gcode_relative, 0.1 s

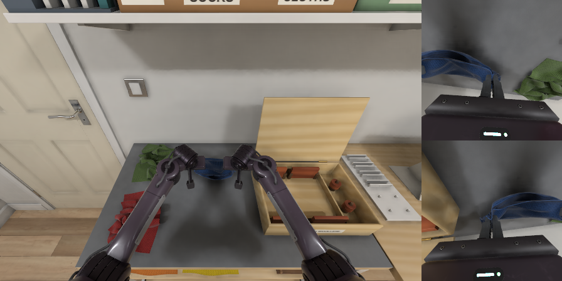R 638 -101 880, 48 5 -88, 0 100 6, 4. L 639 71 882, 48 -6 -87, 1 100 -7, 3. Base. Head 0 42. Camera 141 0 1499, 74 0 -67, 0 -100 0

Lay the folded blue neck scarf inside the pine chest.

T1 G91 G1 X-5.9 Y0.0 Z9.1 A0.0 B-1.1 C0.1 S0.2
T2 G91 G1 X-6.3 Y-0.1 Z9.5 A0.0 B-1.1 C0.0 S1.1
